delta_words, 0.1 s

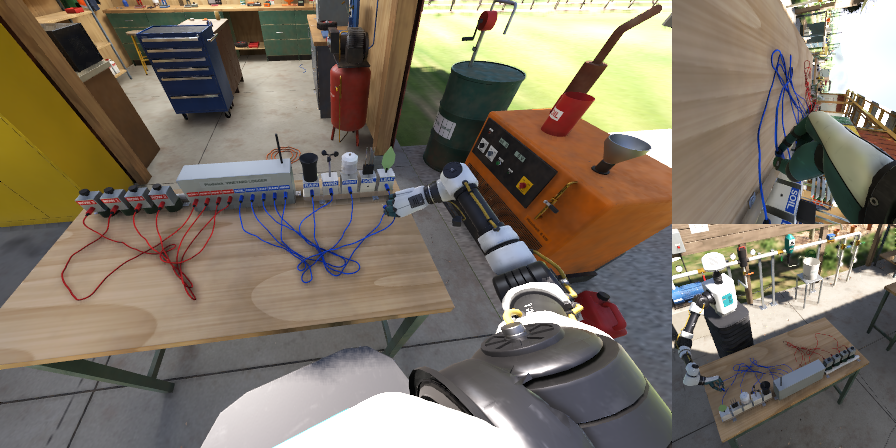R 183 556 551, -39 70 60, -84 0 -54, 2, tips 15 35 124, 16 59 126, 7 45 64, -10 43 56, -22 41 52. Base. Head -22 48. Camera 635, 0 75 66, 100 0 0

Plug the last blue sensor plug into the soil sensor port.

R right 22 down 3 away 21 cw 13 close 2t500509497i502490497m500500500r500500500l500500500 B500500500
